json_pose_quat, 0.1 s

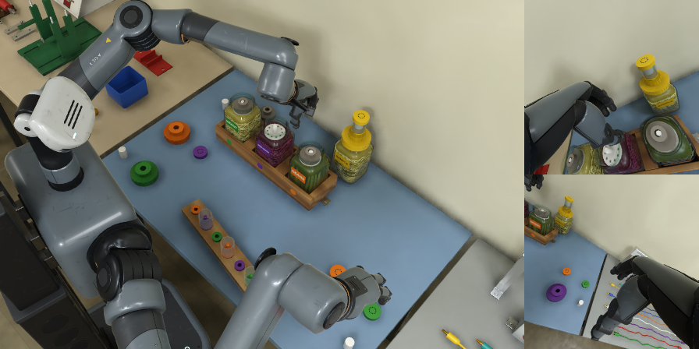R 338 -503 330, 0 0 -100, 100 0 0, 96, tips 17 -13 122, 29 106 123, 6 107 125, -18 107 121. L 621 -38 221, 3 0 -100, -93 -37 -3, 38, tips 17 -19 124, 26 -74 125, 6 -74 125, -13 -40 66. Base. Camera -1 -706 1207, 35 47 -81, 81 -58 1
{"right": {"position": [0.338, -0.503, 0.330], "rotation": [0.000, -0.707, -0.707, 0.000], "gripper": 0.096, "thumb": [0.017, -0.013, 0.122], "index": [0.029, 0.106, 0.123], "middle": [0.006, 0.107, 0.125], "ring": [-0.018, 0.107, 0.121]}, "left": {"position": [0.621, -0.038, 0.221], "rotation": [0.006, -0.828, 0.560, -0.013], "gripper": 0.038, "thumb": [0.017, -0.019, 0.124], "index": [0.026, -0.074, 0.125], "middle": [0.006, -0.074, 0.125], "ring": [-0.013, -0.040, 0.066]}, "base": [0.000, 0.000, 0.000]}

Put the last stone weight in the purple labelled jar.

{"left": {"position": [0.632, 0.005, 0.221], "rotation": [0.008, -0.872, 0.489, -0.008], "index": [0.025, -0.074, 0.125], "ring": [-0.013, -0.041, 0.066]}}
